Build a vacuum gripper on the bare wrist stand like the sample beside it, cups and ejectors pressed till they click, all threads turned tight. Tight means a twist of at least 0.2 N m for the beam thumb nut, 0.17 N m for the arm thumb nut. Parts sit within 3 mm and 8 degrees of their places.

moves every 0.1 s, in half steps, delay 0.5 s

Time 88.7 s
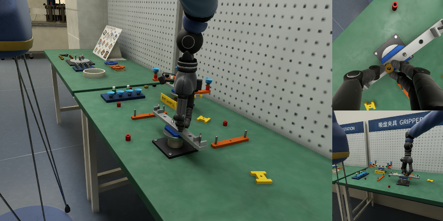C522 R517586434500600500522500598010t500483676i515517677m485514677e497461336

hold
Rt500540475i500468483m500468484
hold
Rt500531483i500476489m500475489
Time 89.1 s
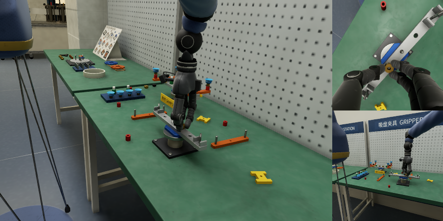C522 R517586434500600500545500589010t500483676i515517677m485514677e497461336

Rt500511496i500492497m500491497
R501494499t500499500i500501500m500501500
Rt500498500i500502500m500502500
R500490500t500498500i500502500m500503500
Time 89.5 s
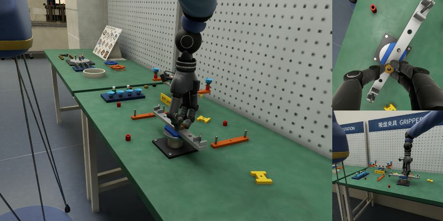C522 R516586435500600500557500582010t500483675i515515677m485517677e497461336

R500470503t500497499i500503499m500503499
R495454513500494500500t500493500i500507499m500507500
R486458546500480500500i500508500
R477474583499466499500i500506501e546490566
R472482607497458500500e560490592
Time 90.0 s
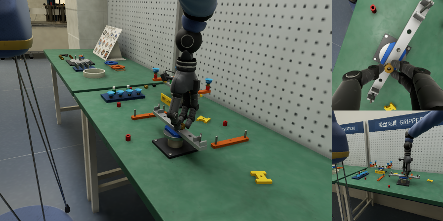C522 R516585435500600500557500582016t500480676i515518678m485519678e497461336

R470482620499452501500e560494603
R469480621500450500500e555494607
R467480619500450500500e553492610
R466480618500450500500e545494614
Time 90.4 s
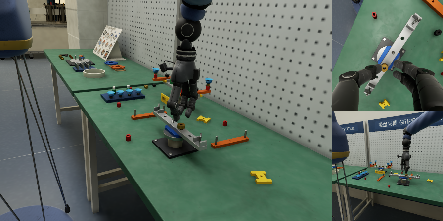C522 R515578441500600500549500587029t500473676i515525678m485525678e499459339

R467482619500452500500e540496617
R467482619500452500500e534492617
R469482618501452501500e524490618
R469480618501452501500e518464624
